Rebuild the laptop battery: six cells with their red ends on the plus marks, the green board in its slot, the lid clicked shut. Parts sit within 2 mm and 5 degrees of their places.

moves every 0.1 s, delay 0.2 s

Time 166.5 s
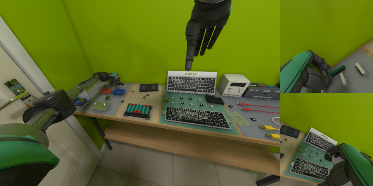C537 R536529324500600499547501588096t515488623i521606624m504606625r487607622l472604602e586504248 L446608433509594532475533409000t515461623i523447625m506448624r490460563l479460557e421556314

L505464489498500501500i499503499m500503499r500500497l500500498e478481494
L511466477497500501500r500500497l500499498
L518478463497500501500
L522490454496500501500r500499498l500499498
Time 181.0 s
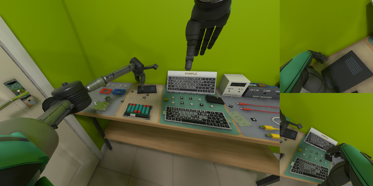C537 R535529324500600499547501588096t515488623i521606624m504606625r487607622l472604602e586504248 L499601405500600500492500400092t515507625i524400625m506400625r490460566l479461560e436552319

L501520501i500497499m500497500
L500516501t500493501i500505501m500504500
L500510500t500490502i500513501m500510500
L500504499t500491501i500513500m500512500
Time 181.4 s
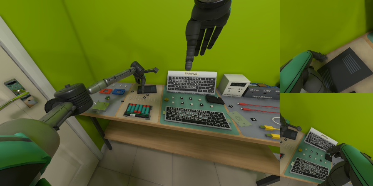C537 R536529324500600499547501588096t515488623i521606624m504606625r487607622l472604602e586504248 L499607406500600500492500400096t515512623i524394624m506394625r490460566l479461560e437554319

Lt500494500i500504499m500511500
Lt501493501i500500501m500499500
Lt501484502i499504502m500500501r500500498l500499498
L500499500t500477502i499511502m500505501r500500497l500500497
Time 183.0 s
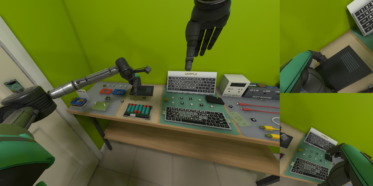C537 R536530324500600499547501588096t515488623i521606624m504606625r487607622l472604602e586504248 L489591376504600500480501402084t515502625i524404625m507403626r490459557l479460552e407548308

L491509466498503499500r500499499l500499499
L495511480498503499500
L498508491
hold
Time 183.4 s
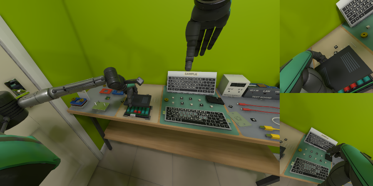C537 R536529324500600499547501588096t515488623i521606624m504606625r487607622l472604602e586504248 L483593358506600499474501403084t515502625i524404625m507403626r490458557l478459551e395545299

L500500499
hold
L500501500
L500510499500499501500
L499519498501499502500
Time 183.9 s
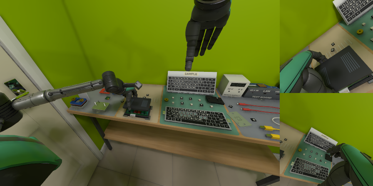C537 R536530324500600499547501588096t515488623i521606624m504606625r487607622l472604602e586504248 L482596355506600498473500404084t515502625i524404625m507403626r490458556l478458551e393544297

L500520498501499502500
L500517499
L500513500
L500510500500500501500t501483501i499511501m499507500r500499500
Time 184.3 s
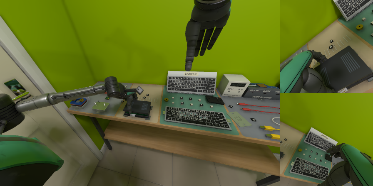C537 R536530324500600499547501588096t515488623i521606624m504606625r487607622l472604602e586504248 L482602354504600499474500403084t515502625i524404625m507403626r490458556l478458551e394546298

L500506499t500494501i500504501m500503500r500499500
Lt500501500i500499500m500499500r500501500
Lt500501500i500499500r500501500
Lt500501500i500498500m500498500
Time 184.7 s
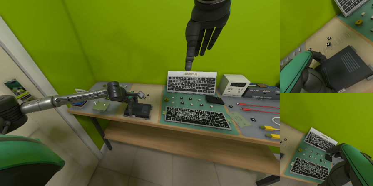C537 R536530324500600499547501588096t515488623i521606624m504606625r487607622l472604602e586504248 L482607354503600499474500403084t515502625i523403625m506403626r490457556l478458551e395547298

Lt500502500i500498500m500498500
Lt500503500i500497500m500496500
L500499500i500497500m500497500r500500501l500501501
Lt500502500r500502503
Lr500501506l501502505
L500498500l501501504
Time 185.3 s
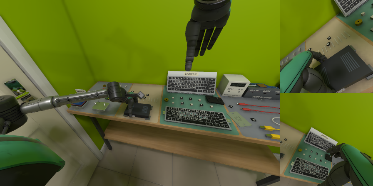C537 R536530324500600499547501588096t515488623i521606624m504606625r487607622l472604602e586504248 L482607354503600499474500403095t515507624i524398625m507398626r490458556l478458551e394547298

L500490500t500501500r500500503l501501506
L501482498t500498500i500503500m500502500r500500505l500501505
L504486488501501502500t500492500i500509500m500508500
L507495477501501503500t501488500i500512500m500511500e502497502
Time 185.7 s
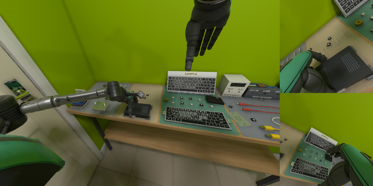C537 R536530324500600499547501588096t515488623i521606624m504606625r487607622l472604602e586504248 L482605354503600499474500403096t515508624i524397625m507398626r490459562l479460556e394547298

L509501472i500504500m500510500
L509502474t500499499i500504500m500505500
L505503483t499500500i500501500m500501500
L502502493t500494501i500505500m500502500r500500499l501500499
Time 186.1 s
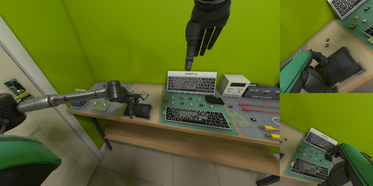C537 R536530324500600499547501588096t515488623i521606624m504606625r487607622l472604602e586504248 L484601346501600500473500404074t515497625i523408625m506408625r490459566l478461560e394546298

Lt500497500i500502500m500501500r500501500l501500500
Lt500497500m500502500
L500500500t500501500m500501500
Lm500500499
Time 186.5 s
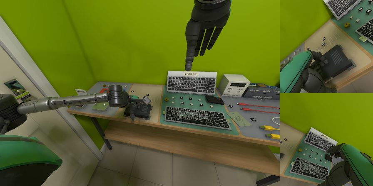C537 R536529324500600499547501588096t515488623i521606624m504606625r487607622l472604602e586504248 L486602342500600500473500404068t515494625i523411625m506411626r490460566l479461559e395546298

Lt500501500m500499500r500499500
L500502500m500499500
L500505500
L500507500
L500507499
L500510499i500499500
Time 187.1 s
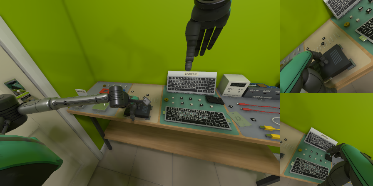C537 R536529324500600499547501588096t515488623i521606624m504606625r487607622l472604602e586504248 L486604342501600500473500404069t515495625i523411625m506411625r490460566l479461560e395547299

L500512499499501501500
L499515499
L499516499i501499500
L499518499
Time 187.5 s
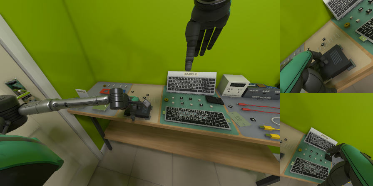C537 R536529324500600500547500588096t515488623i521606624m504606625r487607622l472604602e586504249 L486604343501600503473504404069t515495625i523412625m506411624r490460566l479461560e395547299

L499518499m501499502
Li501498501
hold
Li502498501m501498503
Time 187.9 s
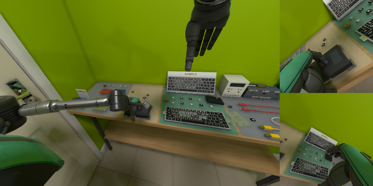C537 R536529324500600500547500588096t515488623i521606624m504606625r487607622l472604602e586505249 L486605343502600506473506404069t515495625i523412625m506412624r490460566l479461560e395547299

hold
L499516499i502497500
L500508499m501497502
L500498499493500502500t500503500i502493500m501494502
L500482499t500509500i500490500m501488502
L500466500t500512500i499490500m501482501
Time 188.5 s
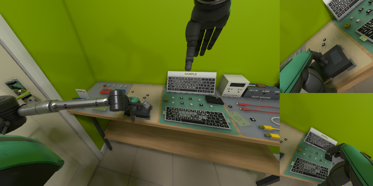C537 R536529324500600500547500588096t515488623i521606624m504606625r487607622l472604602e586504249 L486605343501600505473505404070t515495625i524410626m506411625r490460566l479461560e395547299

L500455499m499492499
L500454498m499499498
L500457499i499501500m499503499
L500463500m500502499
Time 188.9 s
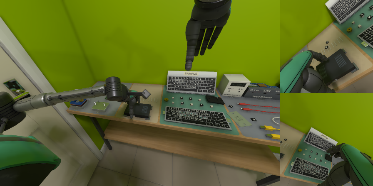C537 R536529324500600499547501588096t515488623i521606624m504606625r487607622l472604602e586504248 L486592342500600501473501404095t515507625i524398626m507395627r490460566l479461560e394544298

L500472501
L500481500
L500490500
L500497500
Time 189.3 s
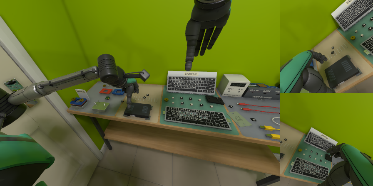C537 R536529324500600499547501588096t515488623i521606624m504606625r487607622l472604602e586504248 L486576342500600500473500404093t515507624i523399626m506399625r490460566l479461560e395542300

hold
hold
hold
hold
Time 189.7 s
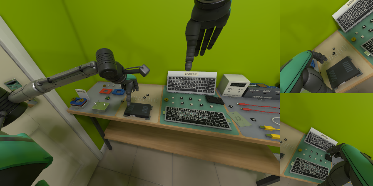C537 R536529324500600499547501588096t515488623i521606624m504606625r487607622l472604602e586504248 L486573342500600500473500404093t515507624i523399626m506399625r490460566l479461560e396541300

hold
hold
hold
hold
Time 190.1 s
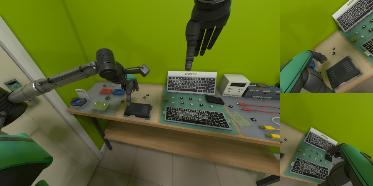C537 R536529324500600499547501588096t515488623i521606624m504606625r487607622l472604602e586504248 L486574342500600500473500404093t515507624i523399626m506399625r490460566l479461560e396541300

hold
hold
hold
hold
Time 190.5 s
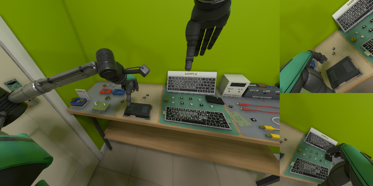C537 R536529324500600499547501588096t515488623i521606624m504606625r487607622l472604602e586504248 L486574342500600500473500404093t515507624i523399626m506399625r490460566l479461560e396541300

done
